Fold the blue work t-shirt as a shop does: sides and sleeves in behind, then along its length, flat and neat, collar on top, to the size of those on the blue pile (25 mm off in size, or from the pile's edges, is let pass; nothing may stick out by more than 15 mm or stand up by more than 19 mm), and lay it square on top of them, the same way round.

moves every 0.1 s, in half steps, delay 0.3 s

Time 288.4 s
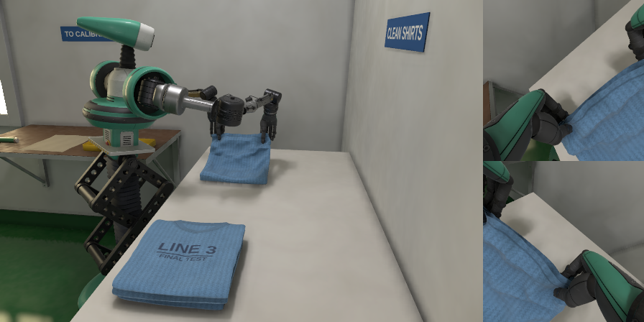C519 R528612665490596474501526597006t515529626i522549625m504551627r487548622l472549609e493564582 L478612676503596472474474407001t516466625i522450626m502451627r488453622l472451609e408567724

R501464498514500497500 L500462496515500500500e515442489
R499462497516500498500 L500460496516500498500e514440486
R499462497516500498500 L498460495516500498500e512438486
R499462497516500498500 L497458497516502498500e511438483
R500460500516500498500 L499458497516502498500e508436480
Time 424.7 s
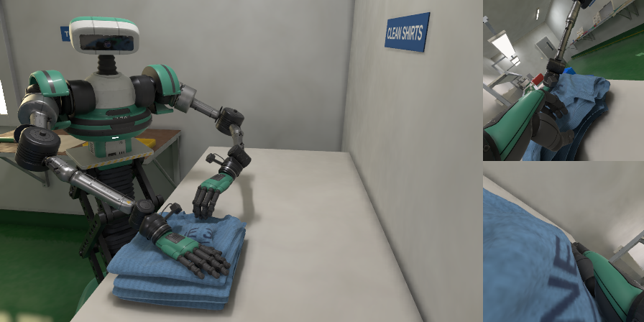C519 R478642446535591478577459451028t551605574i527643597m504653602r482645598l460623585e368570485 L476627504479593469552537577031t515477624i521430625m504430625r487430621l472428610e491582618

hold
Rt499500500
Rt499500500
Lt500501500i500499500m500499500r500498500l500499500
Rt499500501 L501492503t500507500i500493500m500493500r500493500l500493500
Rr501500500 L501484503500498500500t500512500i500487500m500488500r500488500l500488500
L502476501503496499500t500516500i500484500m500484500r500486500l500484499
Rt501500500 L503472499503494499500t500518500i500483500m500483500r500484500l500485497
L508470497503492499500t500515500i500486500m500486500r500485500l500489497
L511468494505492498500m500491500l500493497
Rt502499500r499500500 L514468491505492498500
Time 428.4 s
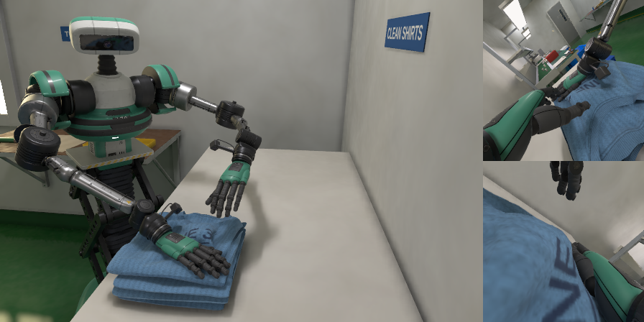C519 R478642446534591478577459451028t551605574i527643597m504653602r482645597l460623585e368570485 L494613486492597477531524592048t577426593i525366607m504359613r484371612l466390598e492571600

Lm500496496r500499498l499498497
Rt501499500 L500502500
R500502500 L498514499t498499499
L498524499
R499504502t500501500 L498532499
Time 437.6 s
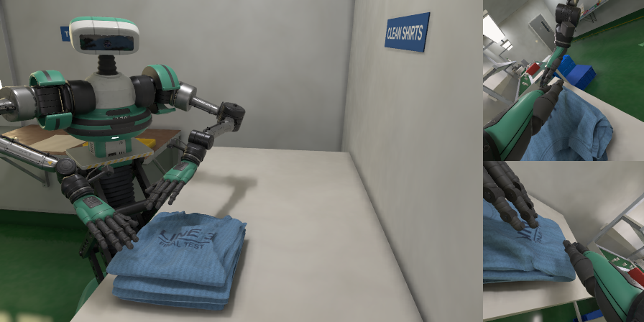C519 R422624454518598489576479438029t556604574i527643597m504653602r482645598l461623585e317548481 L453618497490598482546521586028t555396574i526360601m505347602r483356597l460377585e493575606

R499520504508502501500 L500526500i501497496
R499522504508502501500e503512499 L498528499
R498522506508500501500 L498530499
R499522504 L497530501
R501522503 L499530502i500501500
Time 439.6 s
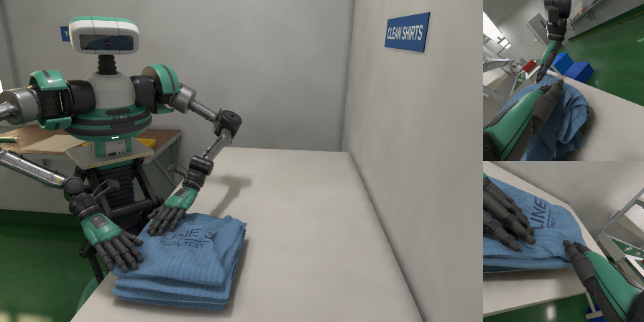C519 R423639460517598498574486435030t556604574i527644596m504654600r482645597l461623585e321555480 L452639500490598481546521586028t555396574i526360601m504346601r482355597l460377585e489583610

L501502524i500500499
Ri500500501r500499501 L502504527i501496494m501502502
L501502529i501496493m501502502
Rm501498504 L501502529i501495493m501502502r500501501
L502502527i500499498
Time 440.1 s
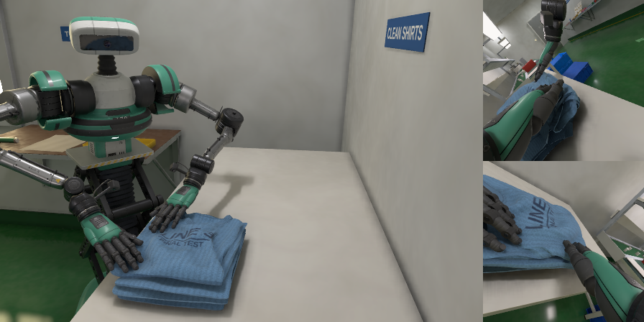C519 R423639460518598498574486435029t556604574i527643597m504653601r482645597l461623585e321555480 L452640506491598481546521586028t555396574i526360601m504347601r482355597l460377585e491582615

L502502527i500500499m500501502
L503502529i500501500m500501502
Rm501498502 L503502529i500501500
Rm501498501 L506502528i501496495m500500501r500501501
Rm501498501 L504502527i501495493
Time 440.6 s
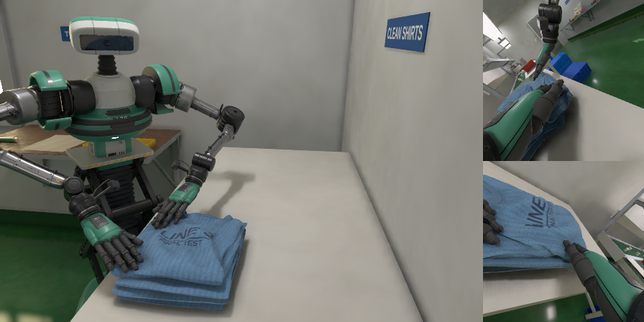C519 R423639460518598498574486435029t556604574i527644597m504653603r482645597l461623585e321555480 L453641514491598481546521586028t555396574i526359600m505348602r482355597l460377585e492581622

Rm501498501 L504502527i501495492r500501501
Rm501498501 L505502526i500499498m499501501
Rm501498500 L505500526i500501500
Ri500500499r500501500 L504500523m499500500
Rm501500496 L504500523i500497496
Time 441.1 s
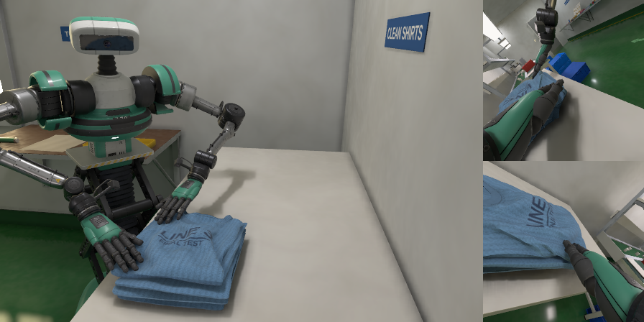C519 R423639460518598498574486435028t556604574i527643597m504651605r483644598l461623585e321555480 L454641521491598481546521586029t555396574i527358599m505347603r482356598l460377585e493579629

Rm501501496 L504500521
Rm501499499 L504500521r500499500
Rm501500500 L503498519m501501500
Ri500500501m501500501r500499500 L502492516
Rm501500502r500499500 L501482513i500501500
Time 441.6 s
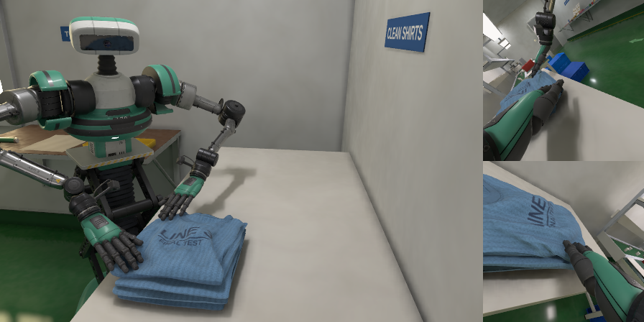C519 R423639460517598499574486435029t556604574i527644596m505653599r482646597l461623585e321555480 L455641527491598482546521586028t555396574i526359601m504346602r482356598l460377585e493577635

Ri500499502m500498503r500500499 L502472512i501497496
Ri500499500m500498504r500501497 L504466512
Ri500501499m500497504r500500498 L504464510m500499500
Rm500498504r500500498 L504462510
Ri500501498m500500501r500500497 L505462509
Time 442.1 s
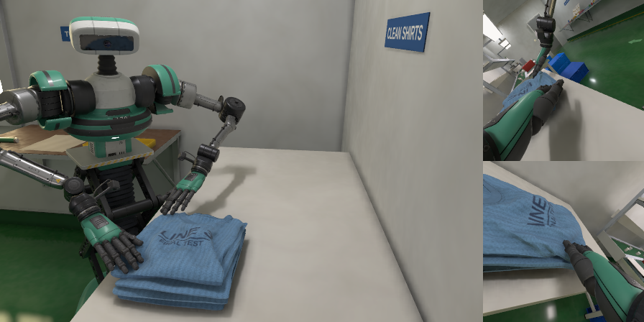C519 R423639460517599499575486435029t556604574i527644597m505653601r483643600l461623585e321555480 L455637531491598482546521586027t555396574i526360602m504347602r482355598l460377585e493574639

Ri500501498r499505490 L508464507i500501500
Ri500500499r499505491 L509468504i500497496
Ri500499501r500503496 L507474503i500497496
Rr500499503 L504486501
Rr501497506
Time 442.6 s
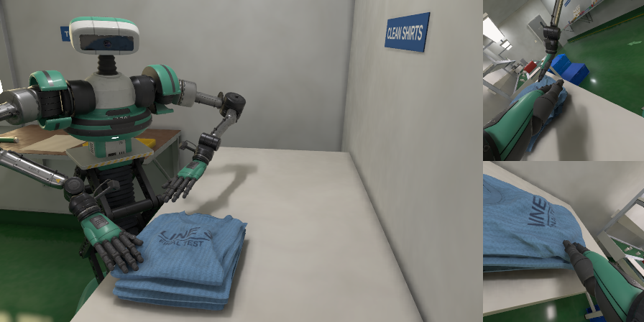C519 R423639460517599499575486435030t556604574i527645595m504653602r482645596l461623585e321555480 L457628533491598481546521586028t555396574i526361602m504346602r482355598l460377585e493569642

Rr500498504 L500498500
hold
L500500500
hold
L500498500
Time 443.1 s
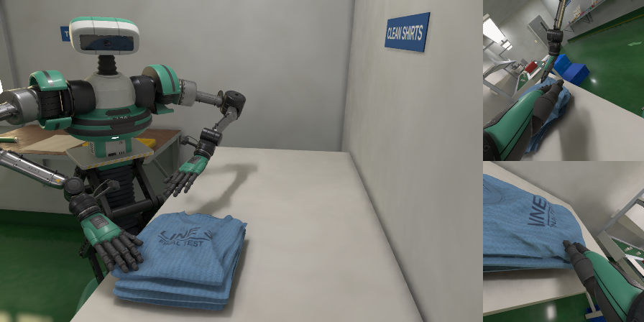C519 R423639460517599499575486435029t556604574i527644596m504653602r482645597l461623585e321555480 L457625534491598482546521586028t555396574i526360601m504346602r482355598l460377585e494569643

L502486494500498500500
L505474487500494500500
L508470475500492500500
L512472466500490500500
L515476457497490501500e508498469
L518480449497488501500
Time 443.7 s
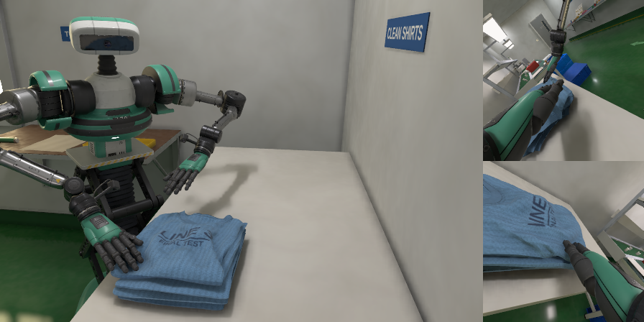C519 R423639460517599499575486435029t556604574i527644596m504653602r482645598l461623585e321555480 L459621531491598481543521588028t555396574i526360601m504346602r482355598l460377585e494568641

Rm501499501 L521484442498488499500
L521486437498488499500
L522488434498486499500
L523492432498484499500
L524494428497484501500
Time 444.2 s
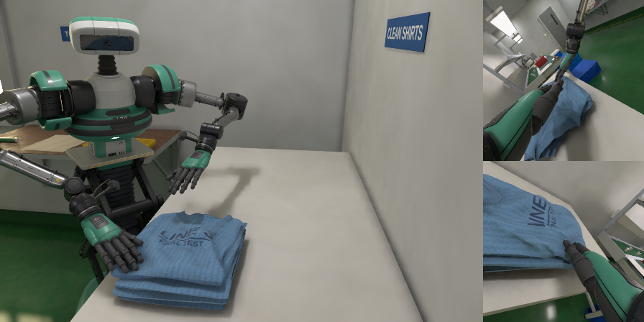C519 R423639460517599499575486435029t556604574i527644596m504653602r482645598l461623585e321555480 L464616517493598479534522591028t555396574i526360601m504346602r482355598l460377585e496570631

L525496426497484501500
L526500424498484499500
L524502423496484499500
L524504423496484499500e487504436
L524504423496484499500
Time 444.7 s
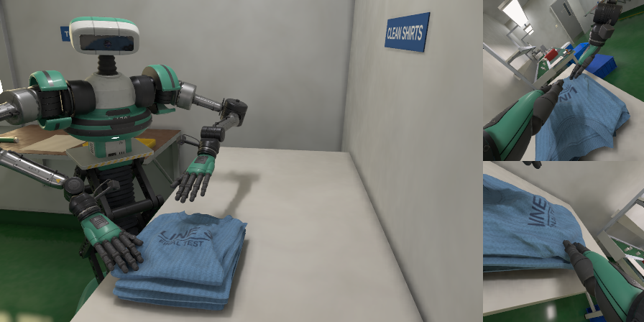C519 R423639460517599499575486435029t556604574i527644596m504653602r482645598l461623585e321555480 L470614498495597477520523595028t555396574i526359601m504346602r482355598l460377585e495573615

L523506425496484499500
L523510427496486499500
L521512431498486499500
L518514434498486499500
L516516439496486499500
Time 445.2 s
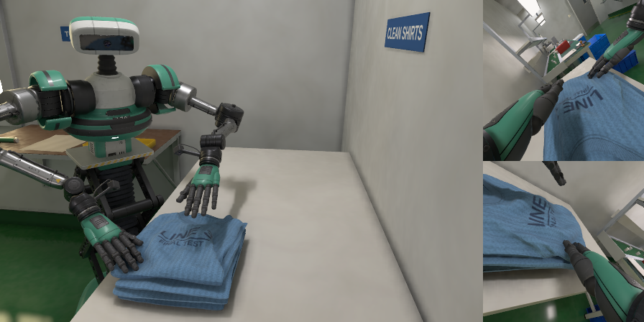C519 R423639460517599499575486435029t556604574i527644597m504653602r482645598l461623585e321555480 L477616479499597475507525597028t555396574i526359601m504346602r482355598l460377585e490575598

L514518443496488499500i500501500
Rm500499501 L512518449498488499500i500497496
L508520454498490499500
L504524463496492499500
L503524471496492499500
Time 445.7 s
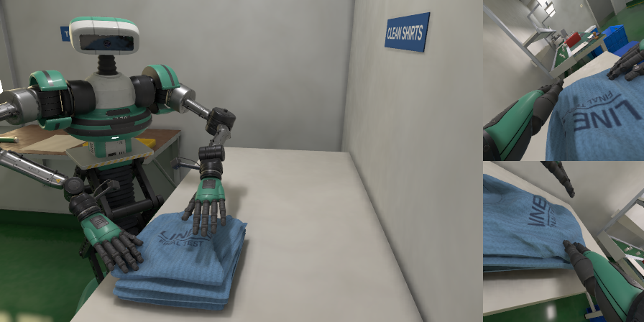C519 R423639460517599499575486435029t556604574i527644597m504653602r482645598l461623585e321555480 L481620463501597474496526596027t555396574i526361603m504346602r482355598l460377585e482576583

L500514483
Li500501500
L500500500500500500500i501497496
hold
hold
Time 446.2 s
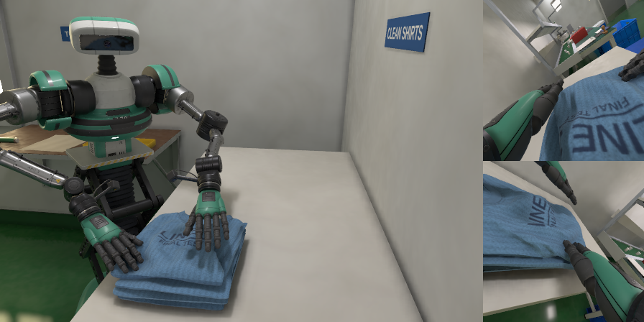C519 R423639460517599499575486435029t556604574i527644597m504653602r482645598l461623585e321555480 L481624456503596473491527596028t555396574i526360601m504346602r482355598l460377585e476577577

R500502500 L500506500
R500504500m501499502 L498512499
L497518501i500501500
R500504500 L497520501497500501500i500497496
Rm501499501 L500522500i500497496e498504499
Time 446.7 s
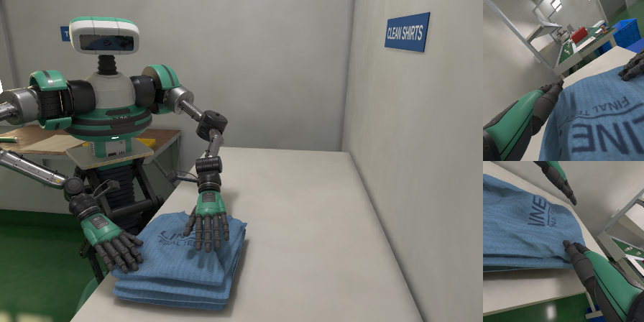C519 R423639460517599499575486435030t556604574i527644596m504654601r482645597l461623585e321555480 L482626457503596473491527596028t555396574i527359600m504346602r482355598l460377585e476577577

R500504500m501498501 L501524498
R500504500 L501526498498500499500
R500506500 L498530499
L499528497498500499500
R499504502 L501528498
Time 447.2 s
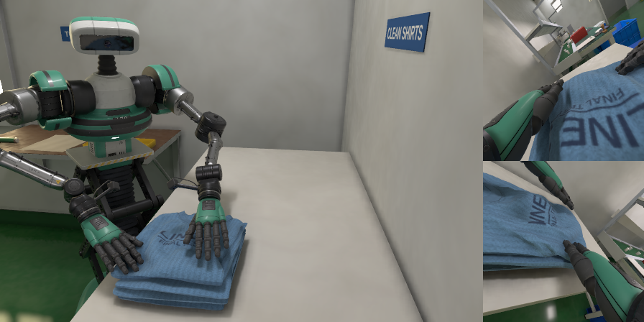C519 R423640460517598499575486435030t556604574i527644596m505654601r482645597l461623585e321555480 L481632456503596472491529595028t555396574i526360601m504346602r482355598l460377585e475579576

R499506502m500498503 L503526497497500501500
L505526498
Ri500499501 L505524498498498499500
L505522498
Rm500497504 L505520498498500499500i500497495
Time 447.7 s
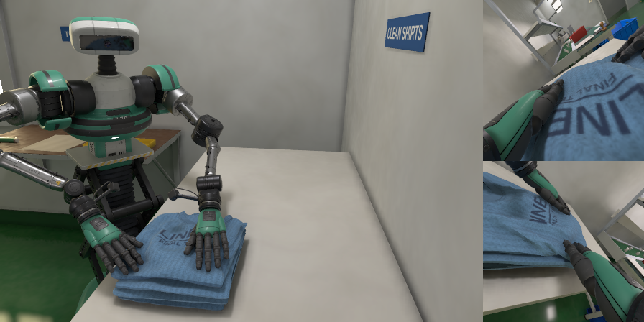C519 R423641460517598498575486435030t556604574i527644596m504654601r482645597l461623585e322556480 L482639456502595470491530595028t555396574i526359601m504346602r482355598l460377585e471582575

R500504500r501500500 L505516498i500500499
R501504498 L505510498i500499498
R501504496 L503506497i500499497m499501500r500500499
R500504494m500497503r500499501 L503504497i500495492
R501502492i500499501 L501504496t500500501i500495491
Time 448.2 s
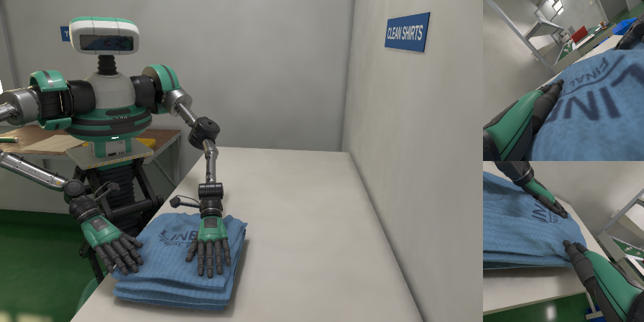C519 R423641460517598498575486435030t556604574i527643597m504654602r483645597l461623585e322556480 L483643455503595468491532594028t555396574i527360601m505346602r482355597l460377585e469583574

R500502489m500497503 L500502494i500498494
R500504489 L500502494i500497493r500501500
R501504487i500500501 L502502494i500500499
R501504487 L502502494t501500500i500498500r500501501
R501502487m499498502 L500500494i500499501m500501501r500501502
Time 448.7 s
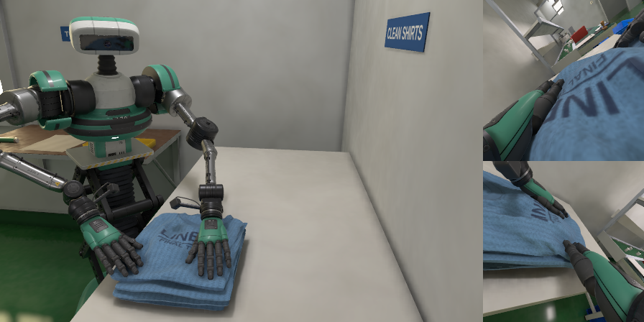C519 R423641458518598498575486435029t556604574i527643597m505653602r483645598l461623585e322556480 L483643454503595468491532594030t556396574i527355593m504346601r483355596l460377585e467583572

R500502489r499500500 L500500494t499500500i500501503m500501502
R501502492 Li500503505
R501504492i500500499 L501502496r499500501
Rm498499501
Li500500499r499500500
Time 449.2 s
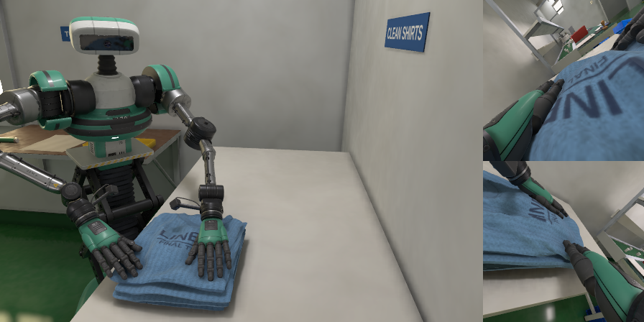C519 R423641456518598498575486435029t556604574i527643598m505653603r482645598l461623585e323555480 L483643453503595469491532594031t556396574i527354594m504347602r483356598l460377585e466582570

hold
Ri499500500m498499501 Lm499500500
hold
Li500499497
Ri499500501 Lt499500501
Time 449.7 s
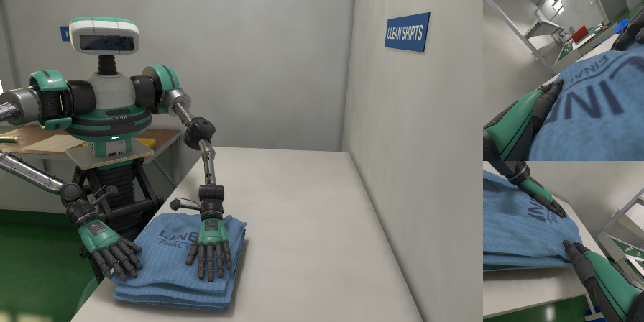C519 R423641455517598498575486435029t556604574i527644596m504653602r482645598l461623585e323555479 L483643453503595468491532594029t556396574i527357598m504347602r482355597l460377585e465582570

Li500499496
Lt499500500i501498495
Ri500499500 Li501497494r501500500
Ri500501499 Li500499499
Ri500499500 Li500502503
Li500502504m501500500
Ri500498502
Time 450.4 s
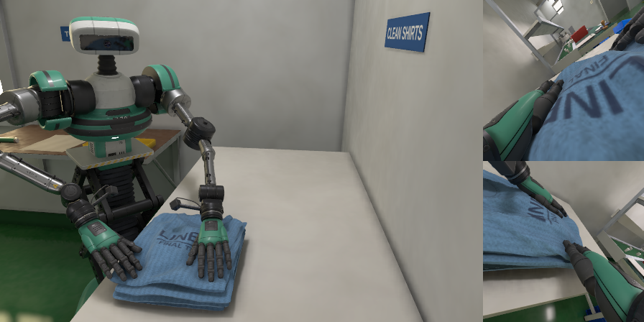C519 R423641455517598498575486435029t556604574i527644597m504653602r482645598l461623585e323555479 L483643453503595469491532594031t555396574i527355593m504347602r482355597l460377585e465582570

Lt499499500
Lt498499500
Rm499499502 Lt497499500i499501501r499501501
hold
Lt498500500m499501500
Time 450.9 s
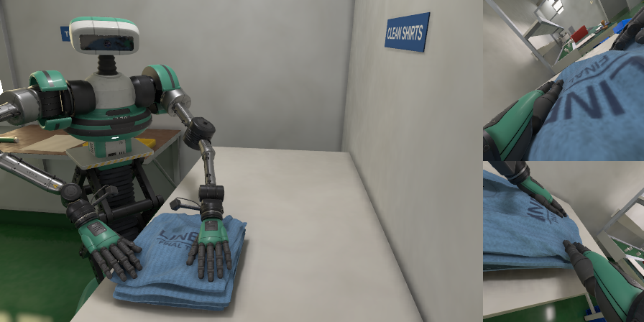C519 R423641455517598498575486435029t556604574i527644597m504653602r482645598l461623585e323555479 L483643453503595469491532594030t555396574i527356596m505346602r483355597l460377585e465582570

Rm499498502
Lt499500500
Lt498499500
Lt499500500
Lt499499500m500500501r500499500
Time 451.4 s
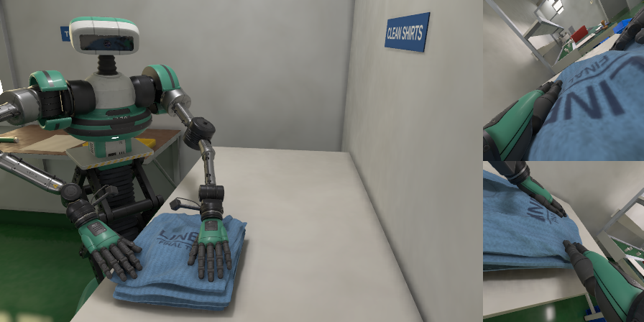C519 R423641455517598498575486435029t556604574i527643597m504653602r482645598l461623585e323555479 L483643453503595469491532594028t552395574i527357597m504347602r482356598l460377585e465582570

hold
Rm499499501
Lt500501500r500501500
Lr500499499
Lt501501501r500501500
Li500500501
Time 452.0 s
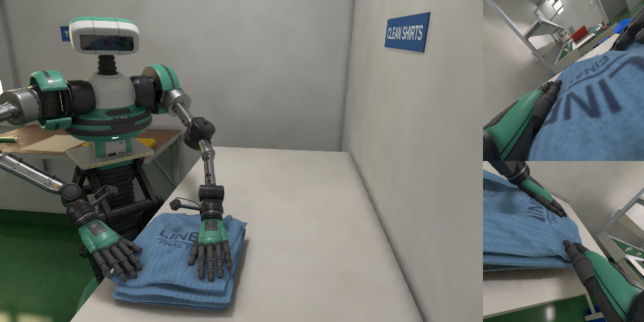C519 R423641455517598498575486435029t556604574i527643597m504653602r482645598l461623585e323555479 L483643453503595469491532594028t551394574i526357597m504347602r482354597l460377585e465582570

Rm500498501 Lr500501501
Lt499500500
Li501500499
Li501499498
Rm499498503
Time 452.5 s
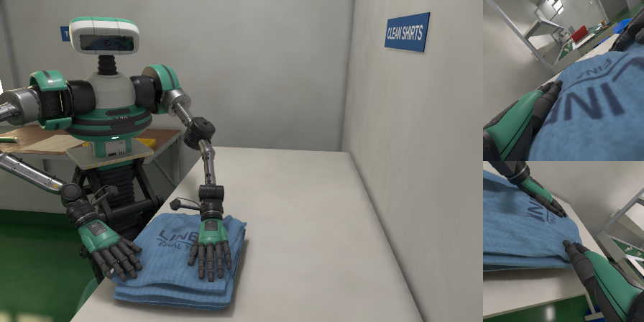C519 R423641455517598498575486435029t556604574i527643597m504653602r482645598l461623585e323555479 L483643453503595469491532594029t552395575i526356597m504347602r482355597l460377585e465582570

Lt501500500i500499498
Rm499499503
Ri499499501 Li500498496
Lt499500500
Rm499500500 Lt500500499i501497495r500501501
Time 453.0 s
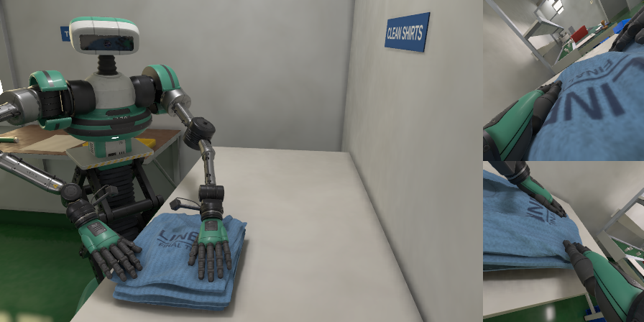C519 R423641455517598498575486435029t556604574i527643597m504653602r482645598l461623585e323555479 L483643453503595469491532594028t551395574i527358599m504347602r482355597l460377585e465582570

Rm499501499 Li501497494
Lt499499500i501497494
Rm500500499 Lt498499501i500496492
Ri500500501m500500499 Li501495491
Rm500500499 Lt500501500i500497494
Rm500500498 Lt501501500i500502503
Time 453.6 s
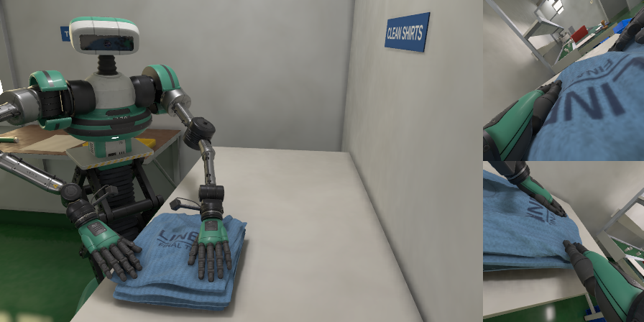C519 R423641455517598498575486435030t556604574i526643597m504655601r482645597l461623585e323555479 L483643453503595469491532594028t551395574i527356597m504347602r482355598l460377585e465582570

Ri500500499m500500498 Lt502501500i499505508
Ri500501498m499500497 Lt500500501i499504507
Rm499501496 Lt500500501
Ri500501498m499502494 Lt499500500i500501501
Rm500500498 Lt500500499
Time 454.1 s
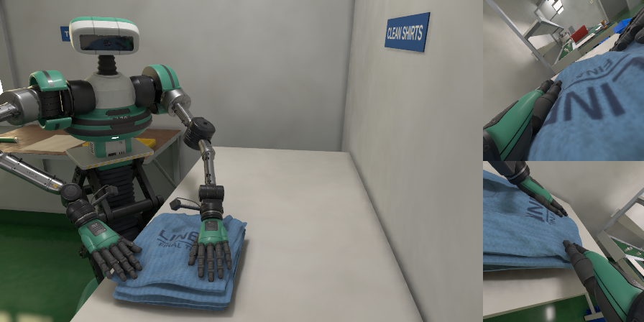C519 R423641455517598498575486435029t556604574i527643598m505653603r482645597l461623585e323555479 L483643453503595469491531594029t551395574i527355595m504347602r482355598l460377585e465582570

Rm500501499
Ri500502496m500502500 Lr501500500
Ri500502495m500501501 Lt499500501
Ri500503495m500498503 Lt500500501
Ri500503494m500496505r501500500
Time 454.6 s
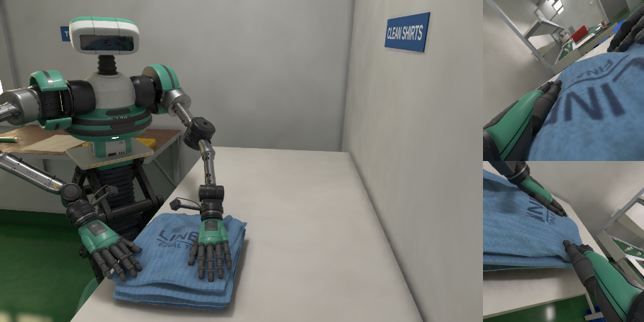C519 R423641455517598498575486435030t556604574i527642599m504655597r482645597l461623585e323555479 L483643453503595469491532594028t551395574i527356596m504347602r482355598l460377585e465582570

R501500498i500500497m500496505 Lr499500500
R500500496i500499500m500497505 L501500498
R500502494i500498504m500497505 L500500496
R501502492i500499504 L500500494i500501501
R502502490i500500502m499497503 L500502494m501500500
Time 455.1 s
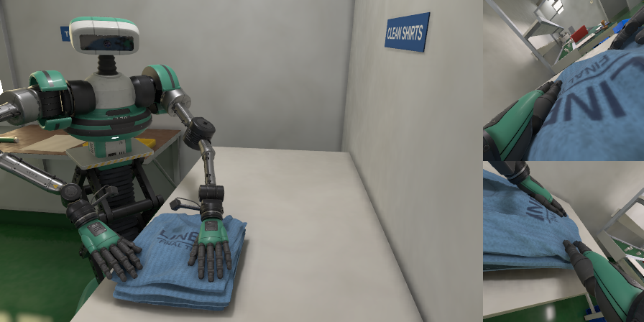C519 R423641455517599499575486435031t556604574i527645592m505655600r483645597l461623585e323555479 L483643453503595469491532594028t551395574i527356596m504347602r483355597l460377585e465582570

R501502487i500499502m499497503 L500502494
R501504487i500498502e512492496 L499502493
R501504487i500499502m498497502 L501502492
R501504487m498498501 L501502492
R501506487m498502495 L499502491m499500500
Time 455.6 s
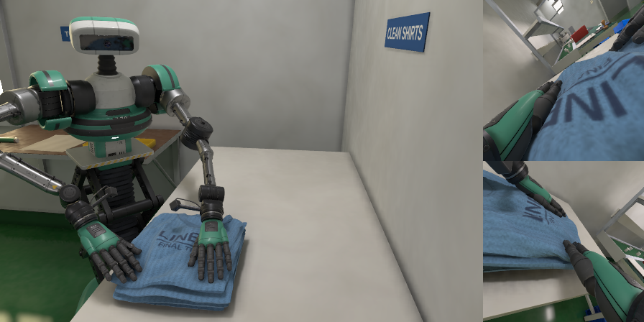C519 R424641452517598498575486435028t556604574i527644596m505651605r483645597l461623585e324555479 L483643451503595469491532594028t551395574i527357597m505347602r482355597l460377585e462581567

R501506487m497504493 L501502492i499499500
R502504490m498503494 L500502494
R501502492i499499500m499502496 L500500496
R500502494i499499500m500499502 L501500496
Ri499500499m501498504 Li500501500
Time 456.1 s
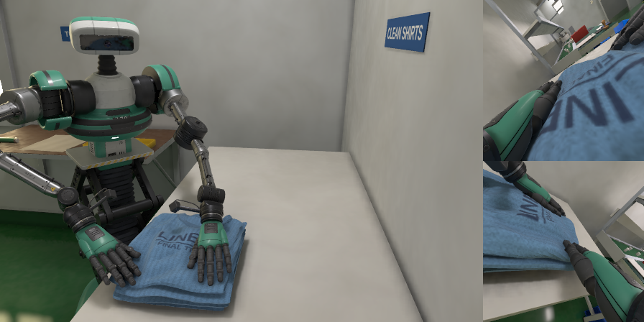C519 R424641449517598498575486435029t556604574i527644597m504652602r483645597l461623585e326554479 L483644449502595469491532594029t551395574i526356596m505346602r482355597l460377585e457579563

Ri499500499 Lt500500499i501501500
Ri499500499m501501500 Li501500499
Ri499500498 L500502500i501498497
Ri499500497 Li500500499e506500502
Ri499501496 Lt499500501i500500498
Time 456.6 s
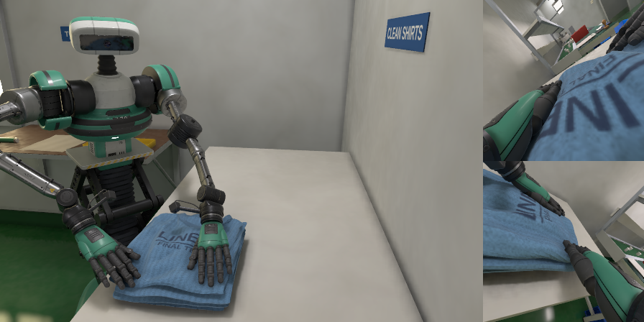C519 R424641448517598499575486435028t556604574i527642599m504652603r483645597l461623585e326554479 L483644449502595469491532594027t551395574i526358599m504346602r482355597l460377585e454578561

Ri499503493 Li500500497
Li501496492
Ri500503495 Li501497492
Ri500503496 Lt501500500i501497494
Ri500499502 Li500499500
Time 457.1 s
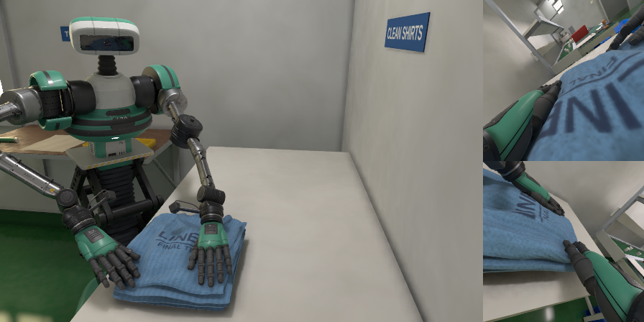C519 R424642448517599499575486435030t556604574i526645593m504654602r483645597l461623585e326554479 L483644449503595468491532594027t551395574i526358599m504346602r482355597l460377585e455578561

Ri500497506 Li500500503
Ri500496507 Li499502504
Ri500497506 Li499502504
hold
Ri500497504 Lr501500500
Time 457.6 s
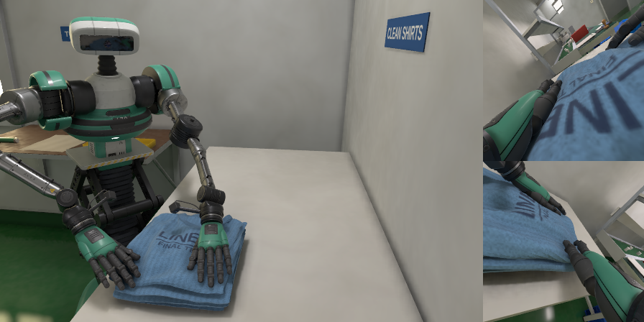C519 R424642448517599499575486435031t556604574i526646593m504654602r483645597l461623585e326554479 L483644449503595469491531594029t552395574i527355594m504346602r482355597l460377585e455578561

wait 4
Lr500501501
Ri500498502
hold
hold
Li501500500r499500500
hold
R500494500500502500500 L500492500
R500484500499506502500 L500482500503502499500
R502474501499510502500i500499501 L501474503503504499500
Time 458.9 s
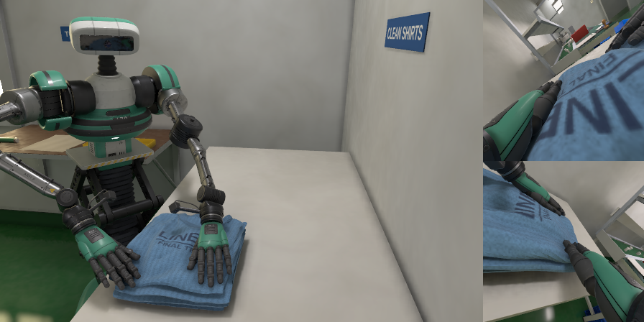C519 R424642448517599499575486435029t556604574i527643597m504654602r483645597l461623585e326554479 L483644449503595469491532594028t552395574i527356597m504346602r482356598l460377585e455578561

R504468500499514502500 L500470506504506501500t503501500i499500500
R505464498499516502500i500501499 L501466507504506501500t504501500
R506462496499516504500 L502460505504506500500
R506458496499518504500 L504456506504508500500
R507456492499520504500e510480497 L503456508504508500500
